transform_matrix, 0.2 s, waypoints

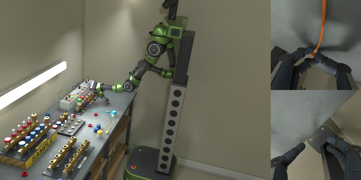R 301 -138 143, 1 0 -100, -64 -77 0, 49, tips 0 -34 145, 12 33 146, -12 32 147. L 492 17 19, -59 -32 -74, 69 -68 -25, 0, tips 0 5 142, 12 -14 147, -12 3 141. Base. Camera -162 2007 1119, 18 -89 -41, -96 -24 10
right matrix: 0.768 -0.640 0.005 0.301 -0.640 -0.768 0.000 -0.138 0.004 -0.004 -1.000 0.143; gripper: 0.049; thumb: 0.000 -0.034 0.145; index: 0.012 0.033 0.146; middle: -0.012 0.032 0.147
left matrix: 0.430 0.686 -0.587 0.492 0.657 -0.684 -0.318 0.017 -0.619 -0.249 -0.745 0.019; gripper: 0.000; thumb: 0.000 0.005 0.142; index: 0.012 -0.014 0.147; middle: -0.012 0.003 0.141
base: 0.000 0.000 0.000

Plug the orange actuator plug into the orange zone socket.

right matrix: 0.768 -0.640 0.006 0.301 -0.640 -0.768 0.000 -0.137 0.004 -0.004 -1.000 0.143; gripper: 0.050; middle: -0.012 0.033 0.147
left matrix: 0.432 0.692 -0.578 0.492 0.663 -0.678 -0.316 0.017 -0.611 -0.246 -0.752 0.060; thumb: 0.000 -0.022 0.124; index: 0.012 0.022 0.126; middle: -0.012 0.020 0.130
